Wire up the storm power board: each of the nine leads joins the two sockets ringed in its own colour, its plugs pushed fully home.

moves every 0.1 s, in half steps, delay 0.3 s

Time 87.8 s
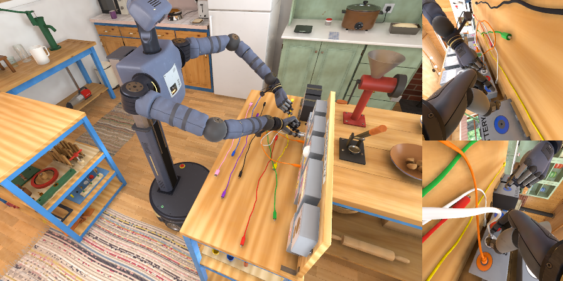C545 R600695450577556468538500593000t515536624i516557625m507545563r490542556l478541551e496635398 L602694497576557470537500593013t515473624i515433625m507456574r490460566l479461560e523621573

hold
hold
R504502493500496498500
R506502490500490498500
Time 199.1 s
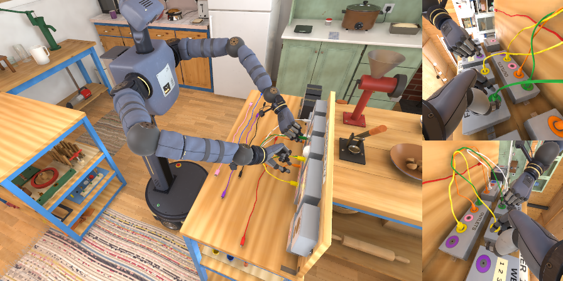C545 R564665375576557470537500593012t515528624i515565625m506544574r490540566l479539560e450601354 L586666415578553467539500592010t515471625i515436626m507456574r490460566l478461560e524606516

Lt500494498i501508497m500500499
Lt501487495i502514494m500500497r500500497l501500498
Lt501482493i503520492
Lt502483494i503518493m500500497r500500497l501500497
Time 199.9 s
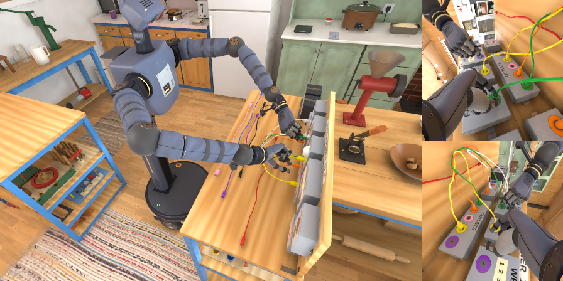C545 R564665375576557470537500593012t515528624i515565625m506544574r490540566l479539560e450601354 L586666415577553466540500591001t515465624i516443626m507456571r490460562l479461557e524606516

L500498498501496506500t504469485i506532483m500500497r500499497l500499498
L503496495505490511500t505466483i507535480m500500497
L503494493505488513500t505466483m500500497l500499498
L505492495505488511500m500499498r500499499
L505494497503492505500m500499498l500499499
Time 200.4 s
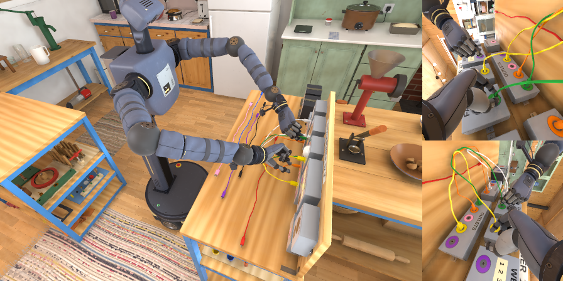C545 R564665375576557470537500593012t515528624i515565625m506544574r490540566l479539560e450601354 L586666415576556468539500592000t515464624i517443626m507456566r490460558l479460553e524605515

hold
L506500501500498500500r499499499l500499499
hold
hold
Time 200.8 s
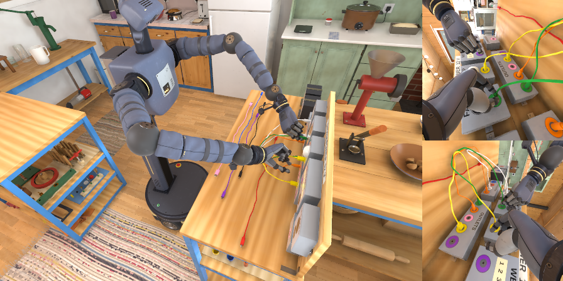C545 R564665375576557470537500593012t515528624i515565625m506544574r490540566l479539560e450601354 L586665414575562475532500595000t515464624i516443626m507455563r490459557l479459552e521598508

hold
L509500502500504500500
L511498504500506502500
L513498503500508502500
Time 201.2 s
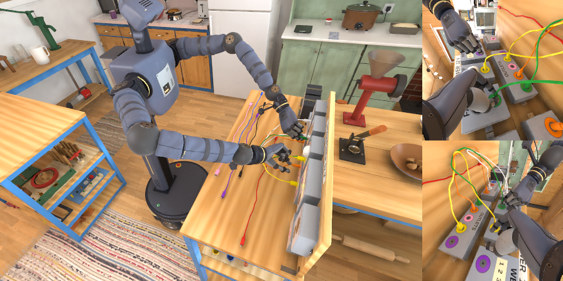C545 R564665375576557470537500593012t515528624i515565625m506544574r490540566l479539560e450601354 L586665414574562475532500595000t515464624i516443626m507455563r490458556l478459551e520598507

L515498501500508500500
hold
L513500501500500500500
hold
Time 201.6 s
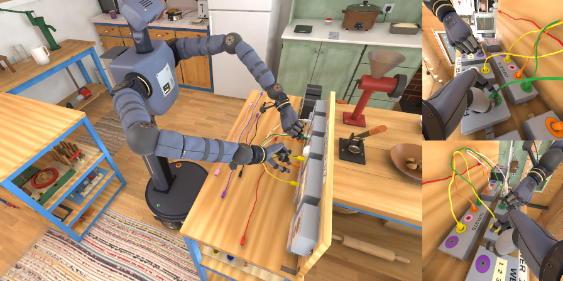C545 R564665375576557470537500593012t515528624i515565625m506544574r490540566l479539560e450601354 L587665415572563471537500593000t516464624i517443626m507455563r490458556l478459551e520599507

hold
L514500499
L518500498500500500500e501514496
L520502497500502500500e501518496
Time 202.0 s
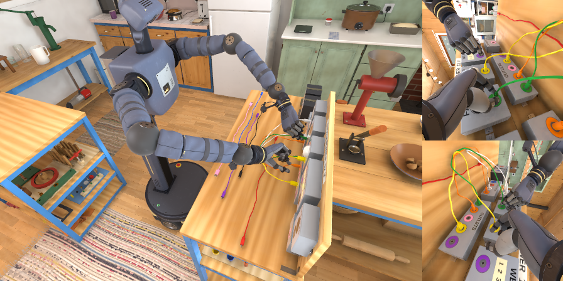C545 R563665375576557470537500593012t515528624i515565625m506544574r490540566l479539560e450601354 L587665415571563470538500592000t516464624i516443626m507455563r490458556l478459551e520599507

L522502499500502498500e501518498
L523502501e501514498
Le501508496
hold
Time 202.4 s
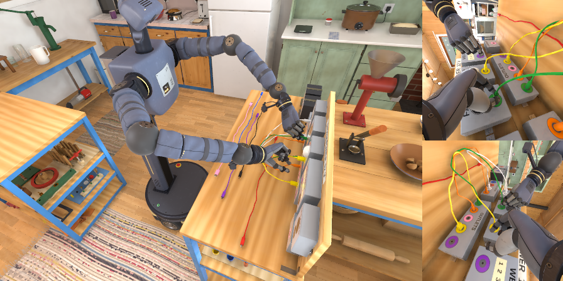C545 R563664376576557470537500593012t515528624i515565625m506544574r490540566l479539560e450601354 L587665414570564469540500592000t518464624i516443626m507455563r490458556l478459551e520600507

hold
hold
L509502502
L504500501
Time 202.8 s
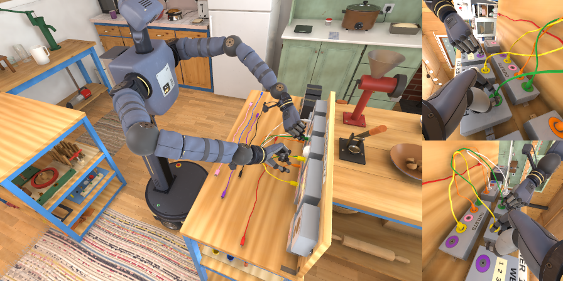C545 R563665375576557470537500593012t515528624i515565625m506544574r490540566l479539560e450601354 L588665414571564469540500592000t518464624i516443626m507455563r490458556l478459551e520601506

L500500502e502498510
L496498501e504500509
L496498501500500500500t501467484i507536479r500499499
Lt500474489i506530485
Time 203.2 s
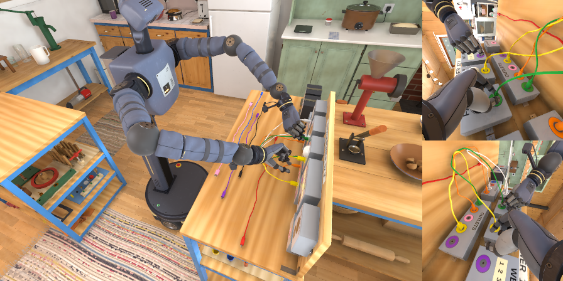C545 R564665375576557470537500593012t515528624i515565625m506544574r490540566l479539560e450601354 L588665414571563469540500592000t518464624i516443626m507455563r490458556l478459551e521601507

Lt499482493i504522490m500499499r500499499l500499499
Lt498485495i503518493m500500499
Lt499488496i502514495
Lt500496499i501505499m500500501l500501501
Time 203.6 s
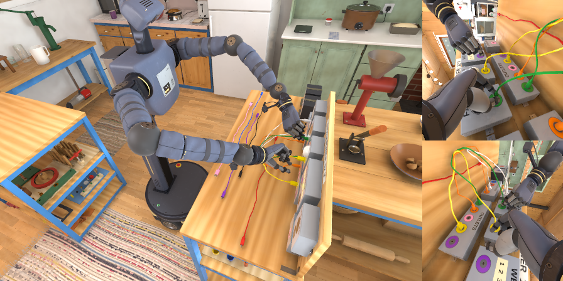C545 R564665375576557470537500593012t515528624i515565625m506544574r490540566l479539560e450601354 L588665414571563469540500592000t517465624i516443626m507455563r490457556l478458551e521601508

Lt501500500i500499500m500500501
Lt501501500i500498500
Lt500502499i499497499
Lt500503499i500496499
Lt499507500i499493500m500501504r500501502l501502502
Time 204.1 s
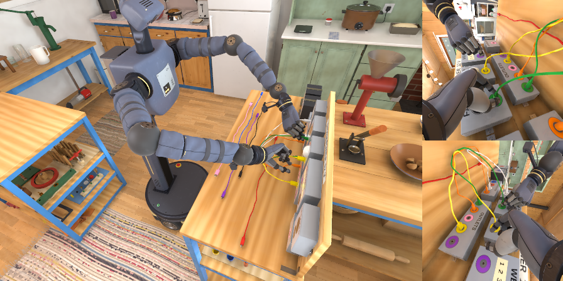C545 R564665375576557470537500593012t515528624i515565625m506544574r490540566l479539560e450601354 L587665414571563469540500592003t517466625i516442626m507455563r490457555l478458551e521601508

Lt499504500m500500505r500502506l501502503
Lt499502500m500501504r500502504l501500504
Lt499500500m500503505r500501506l501500503
R496498501 L495500503m500502505r500501505
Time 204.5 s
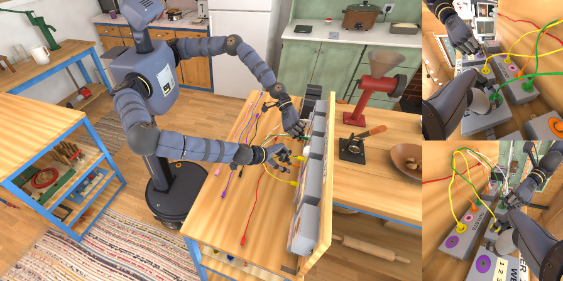C545 R564665375576557470537500593012t515528624i515565625m506544574r490540566l479539560e450601354 L587665414571563469540500592009t517470624i515437625m507455564r490457556l478459551e521601508

R483496508 L474494512r500501505l500500502
R467492516500502500500 L449486526500498500500r500500502l500500502
R454490525502506501500 L435482546499488502500m499499502r500500501
R450492532503512503500 L434484562499478504500l500500502
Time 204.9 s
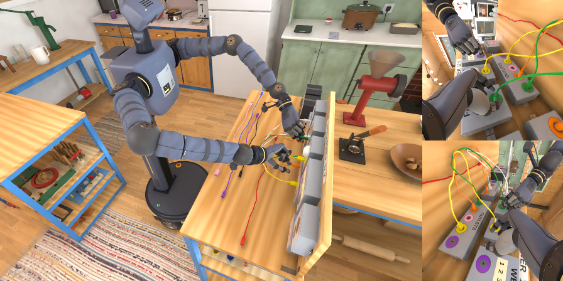C545 R564665375576557470537500593012t515528624i515565625m506544574r490540566l479539560e449601354 L587665414571563469540500592012t516473624i515434626m507458571r490459563l479460556e521600509

R463502535505518503500 L449492571497470507500
R479510536507522504500 L463498572497466507500m500499501
R491516531508524506500 L473502570497464507500e496476546
R497516530507524504500 L474500567497464507500l501501501e499488548
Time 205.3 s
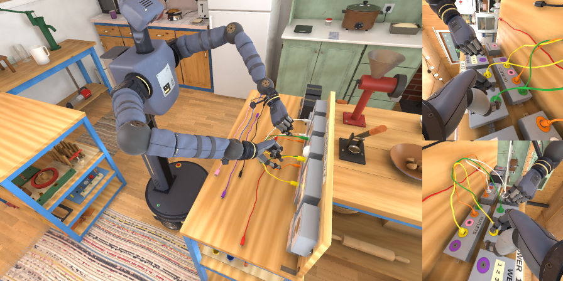C545 R555664380574558467541499591012t515528624i515565625m506544574r490540566l479539560e444597352 L575661423573564475532501595012t515473624i515434626m506457573r490460566l478460558e522589520

R497518530507524505500e522514507 L473498568497464507500e502502555
R497516530507524504500e524522507 L473496568497464507500e505514556
R498516527507524504500e524528507 L473498570497464507500
R498518527507524504500 L475500569497464507500
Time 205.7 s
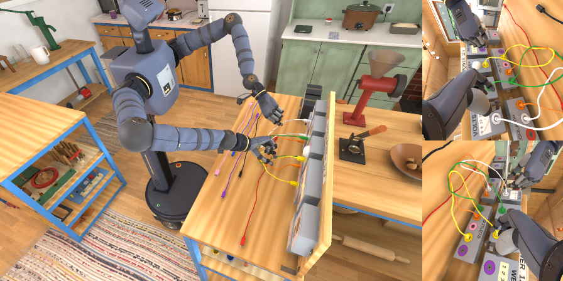C545 R552667386566563458556496582012t515528624i515565625m506544574r490540566l479539560e446596353 L568661439574567492506505600013t515473624i515434626m506456574r490460566l478460559e521584532

R500518527507524504500 L479500560497468507500
R500516527505522505500 L483498549499472506500
R500508516503514503500 L488498529499484502500
L496498511500494500500
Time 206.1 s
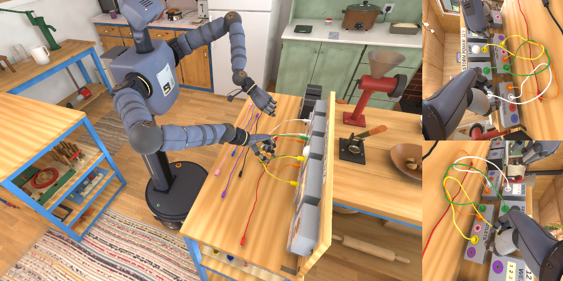C545 R551671392555567451571494570012t515528624i515565625m506544574r490540566l479539560e452601355 L562661455570571510479507598013t515473624i515434626m506456574r490460566l479461560e521585543

R498500500 L500500500
hold
hold
hold
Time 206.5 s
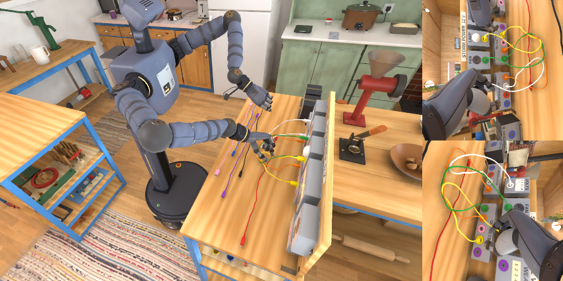C545 R550673396548570447578494562012t515528624i515565625m506544574r490540566l479539560e456602357 L559661463566573518466508594013t515473624i515434626m506456574r490460566l479461560e521585546

R502498501
hold
hold
hold
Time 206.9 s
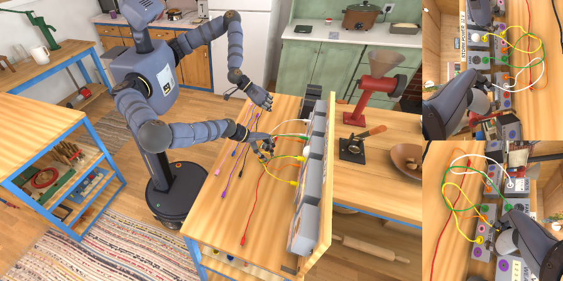C545 R550673396548570447578494562012t515528624i515565625m506544574r490540566l479539560e456602357 L559661462566573518466507594013t515473624i515434626m506456574r490460566l479461560e521585545

B500500496
R500500500 B502500486
B504500472
R499502496 L499500496 B506500457
R498502494 B507500444
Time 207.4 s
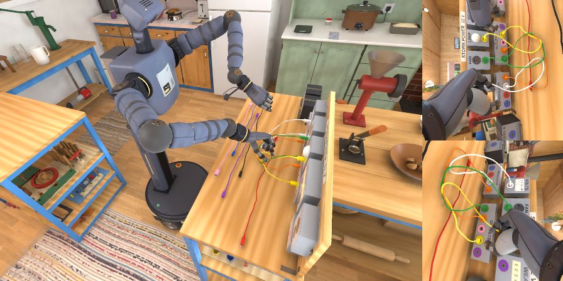C545 R550673395548570447578494562012t515528624i515565625m506544574r490540566l479539560e456602357 L559661462566573518467507594013t515473624i515434626m506456574r490460566l479461560e521585545

R498500494 L498500494 B509499434
R497500497 B510499428
B511499426
L500500500 B510499426
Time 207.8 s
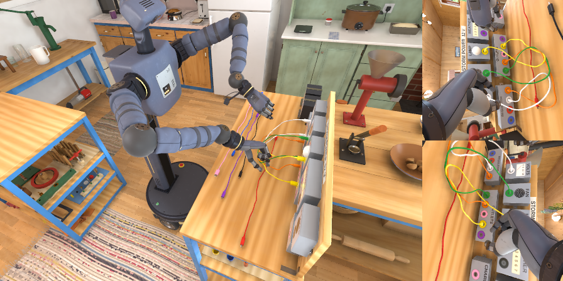C545 R541673379541570442585494553012t515528624i515565625m506544574r490540566l479539560e443602352 L558661444568573510478507597013t515473624i515434626m506456574r490460566l479461560e529585531

R500498500 B510499429
B509499436
B508500446
B506500458
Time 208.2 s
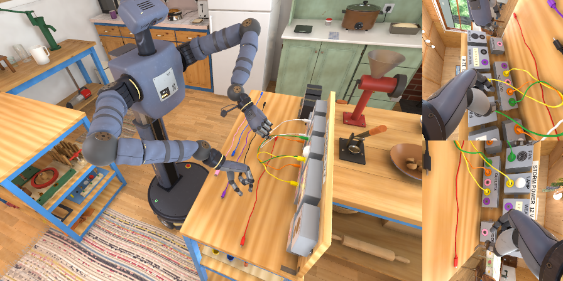C545 R519673352528570434594494534012t515528624i515565625m506544574r490540566l479539560e417603347 L550661412569573496499507600013t515473624i515434626m506456574r490460566l479461560e540585503

R504498505 L501498504 B504500472
B502500487
R504500504500500500500 L503500506
hold
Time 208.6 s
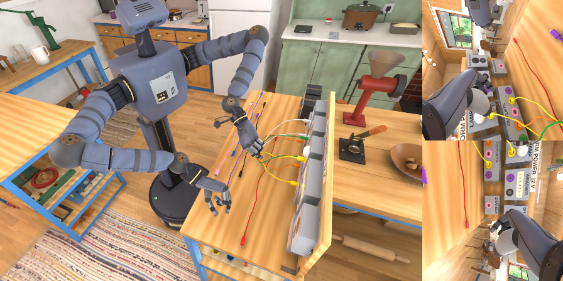C545 R498673334517570431598494518012t515528624i515565625m506544574r490540566l479539560e397602346 L538661388567573485515507599013t515473624i515434626m506456574r490460566l479461560e544585480

hold
hold
hold
R519504494503510500500 L503492527500488503500
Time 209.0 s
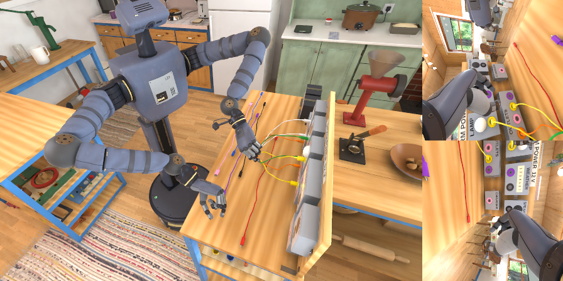C545 R496673333515570430599494515012t515528624i515565625m506544574r490540566l479539560e395603347 L537661386567573483518507598013t515473624i515434626m506456574r490460566l479461560e545585477

R537510487508520500500 L509484554500476506500
R549512488510526502500 L514478571500468506500
R549512488508526500500 L517478577501464507500e503476535
R547510486508526500500 L515478578501464507500e500472538
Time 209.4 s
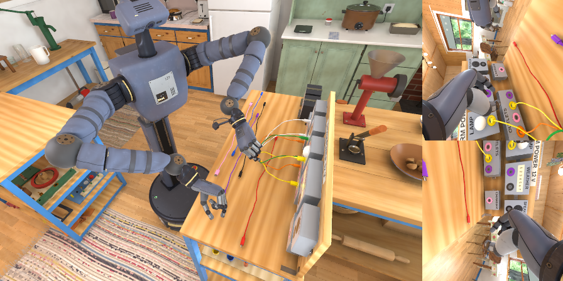C545 R497673332513571431599494513012t515528624i515565625m506544574r490540566l479539560e397603347 L537660388567573485514507599013t515473624i515434626m506456574r490460566l479461560e545584479

R544512483508526500500 L513476578501464507500
R544514483508526500500 L513476578501464507500
R546520485508526500500 L515478578501464507500
R541530489508524500500e564518525 L517484577504462507500
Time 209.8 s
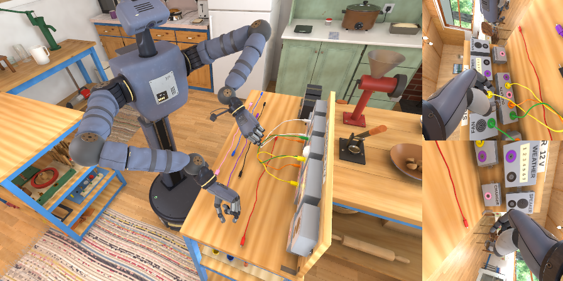C545 R507676329500576435600494493012t515528624i515565625m506544574r490540566l479539560e412604349 L540656405564577501489508599013t515473624i515434626m506456574r490460566l479461560e546580487

R534536490507520499500e554524523 L516492573504464507500
R522538491504514499500 L511512556503468506500
R509540495503510500500 L507534537501474504500
R504532496503506500500 L504542519500484503500
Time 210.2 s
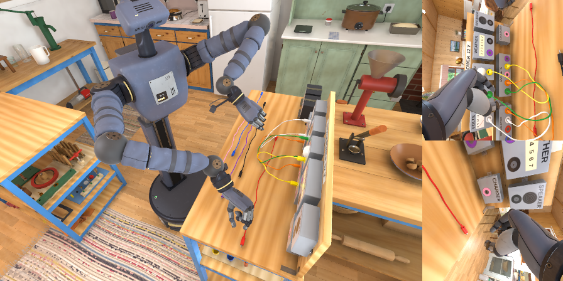C545 R516681326487580442596496473012t515528624i515565625m506544574r490540566l479539560e426608353 L543652422557580518463506593013t515473624i515434626m506456574r490460566l479461560e547578497

R501526499 L501536504501492501500e515538489
R501514501 L500520500
hold
L499500501
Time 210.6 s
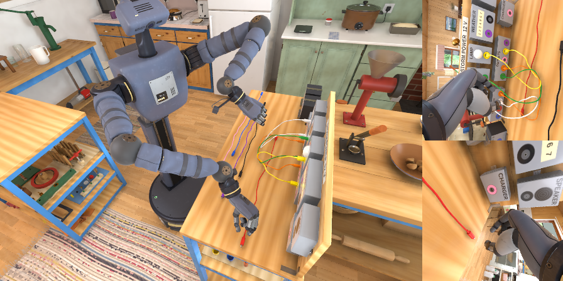C545 R519689325482582445594497465012t515528624i515565625m506544574r490540566l479539560e432614356 L544657431550582528447504584013t515473624i515434626m506456574r490460566l479461560e549581498

hold
hold
hold
R501518501486502505500
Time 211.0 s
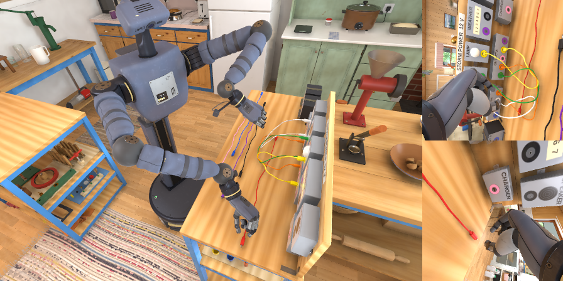C545 R519691325482582446594497465012t515528624i515565625m506544574r490540566l479539560e432616357 L544660432550582529445503584013t515473624i515434626m506456574r490460566l479461560e550585497

R501538504471504510500
R503548506467504512500
R504544504467502512500e536556532
R501542504471502510500e526562531
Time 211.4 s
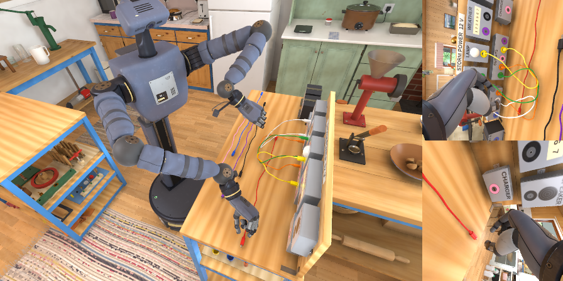C545 R519692325481580443594497465012t515528624i515565625m506544574r490540566l479539560e434617357 L544660431550582530445503584013t515473624i515434626m506456574r490460566l479461560e550585497

R498540504478502509500e517560528
R499532501488502505500
R500524503494500503500
R500512500
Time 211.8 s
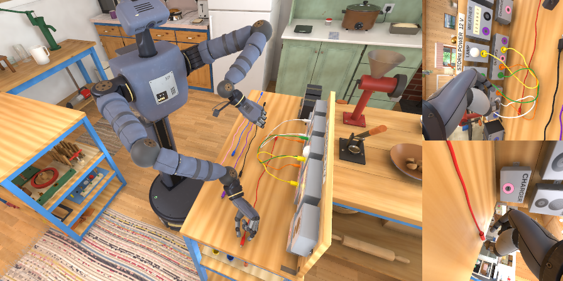C545 R520701325473562427593497463012t515528624i515565625m506544574r490540566l479539560e441628364 L544660432550582529445503584013t515473624i515434626m506456574r490460566l479461560e550584497

hold
hold
R500504500501500499500
Rt503500501i500501501
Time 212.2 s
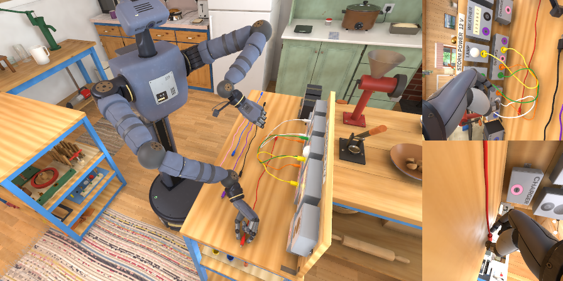C545 R519706326471557423593497463011t513528624i515565625m506544574r490540566l479539560e443634367 L544660432550582529445503584013t515473624i515434626m506456574r490460566l479461560e550584497

Rt502503500i500497500 L501500499
R499502499t502505500i500495500
R499502499t502505500i501494500
Rt502505500i501494500
R500502500t502505500i501494500
Rt501505500i501493499
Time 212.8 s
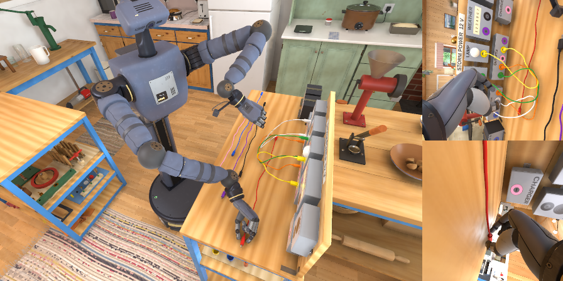C545 R519706326471557423593497463009t513529624i515564626m506544574r490540566l479539560e443634367 L544660432550582529445503584013t515473624i515434626m506456574r490460566l479461560e550585497

Rt501505500i501492499
Rt501504499i501493498
Rt502510496i502488495m500500497r500501498l500501498
Rt503517494i503482493r500500497l501500497
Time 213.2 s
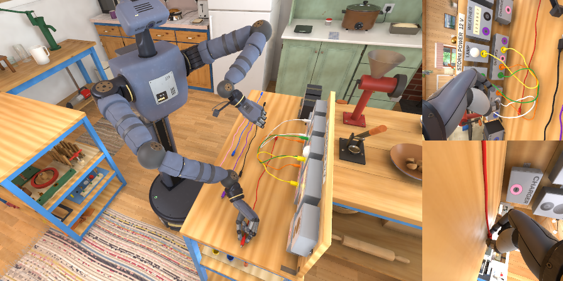C545 R519706325471557423593496463002t514534625i516559626m506544575r490540566l479539560e443634367 L544660432550582529445503584013t515473624i515434626m506456574r490460566l479461560e550585497

Rt503518494i504482493m500500497r500500497l501500497
Ri503482493m500500497r500500497l501500497
Rm500500497r500500497
Rt502516494m500500497r500500497l500500498
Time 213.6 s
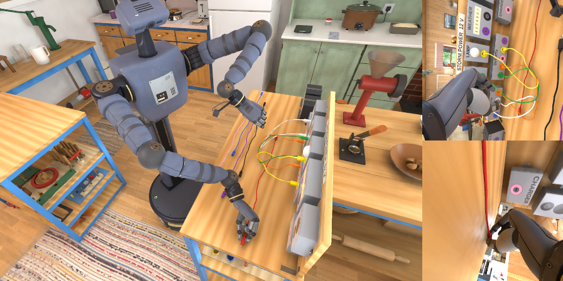C545 R520706325471557423593496463001t514535624i516557626m506544572r490540564l479539558e443634367 L544660431550582529445503584013t515473624i515434626m506456574r490460566l479461560e550585497

R495494494t502515495i503483494m500500497r500500497l500500498 L500504492500498500500
R484478482t503517494i504482493m500500497l500500498 L499510476500492500500
R473470468500502500500t503514495i503484494m500500497r500501497l500501498 L499516463500486500500
R463482458t502509497i501489496m500500497l500501498e461496470 L497518456500484500500
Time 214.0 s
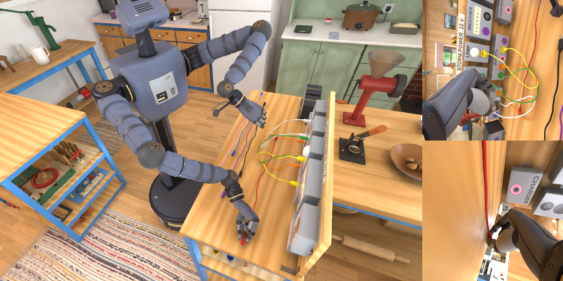C545 R519706325471557423593496463000t514535624i516557626m506544569r490540561l479539555e443634367 L544660432550582529445503584013t515473624i515434626m506456574r490460566l479461560e550585497

R459494453500504500500t502507498i499491497m500500497e456506473 L499520457500486500500
R458500452500504500500m500501498r499502499l500501499e463502477 L499520457499486499500
R461500455500504500500e468496480 L499518460499484499500
R459500453500506500500l500501500e470494482 L501518460500486500500
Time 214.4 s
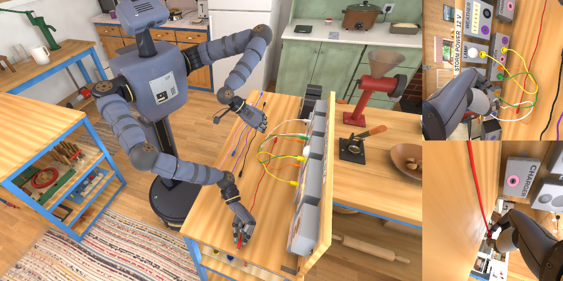C545 R514702320471557423593496462001t514535624i517557626m507544565r490541557l479540552e437631362 L544663425547582534438503579013t515473624i515434626m506456574r490460566l479461560e549586487

R459500453e471494483 L500520459499486501500
R459498453500504500500 L500520459500486500500
R459498453500504500500 L499522460500486500500
R459500453500504500500 L499524463500486500500
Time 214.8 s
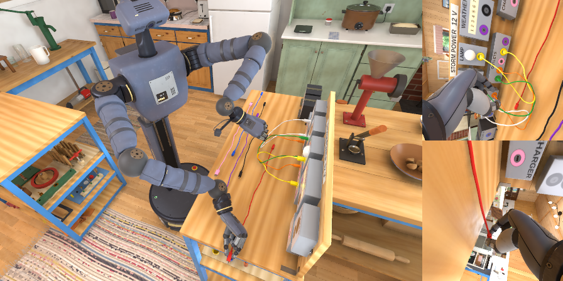C545 R505702309468557424591496459002t515534624i517557626m507545563r490542556l478541551e430631358 L544667416543582539430503571013t515473624i515434626m506456574r490460566l479461560e546590475

R459498453500504500500 L500526465499488499500
R459500453500504500500 L501530466499488499500
R458500455500504500500e476494489 L503532470500488500500
R458500455500504500500e482492489 L502534473500490500500
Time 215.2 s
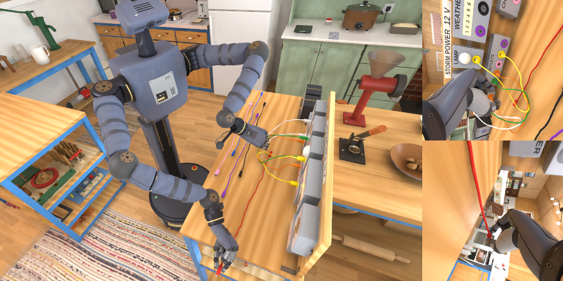C545 R497701299466557425590497456002t515534624i517557626m507545563r490542556l478542551e423630354 L544672408538582543423503563013t515473624i515434626m506456574r490460566l479461560e542595465

R459498453500504500500 L504536475499492499500
R459498453500504500500 L504538477497492500500
R461498455500504500500 L504536480499494501500
R461498455500504500500 L501536483500494500500e484524480
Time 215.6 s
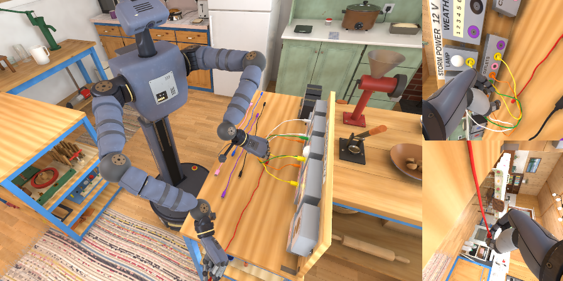C545 R487702289464557427589497454002t515534624i517557626m507545563r490542556l478542551e418629352 L544679401534582547417503556013t515473624i515434626m506456574r490460566l479461560e538602458

R463498458500504500500 L501534486
R470498465500504500500 L502526490499496499500
R478498477 L502518493e497522494
Le500516500
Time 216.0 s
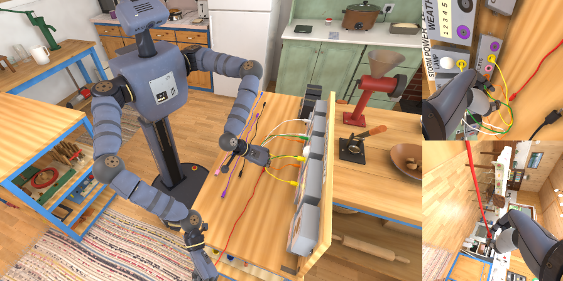C545 R479701279461557428587497451002t515534624i517557626m507545563r490542556l478542551e413629351 L545687397531582548414503552013t515473624i515434626m506456574r490460566l479461560e535609453

R499500499
L501500501500500500500
hold
hold
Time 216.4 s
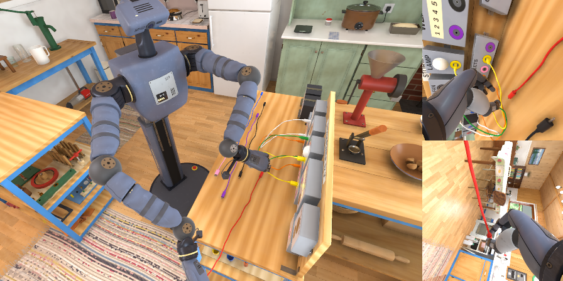C545 R474701274460557429586497449002t515534624i517557626m507545563r490542556l478542551e411630350 L545691395531582548413503550013t515473624i515434626m506456574r490460566l479461560e534613451

hold
hold
R500500503
hold
hold
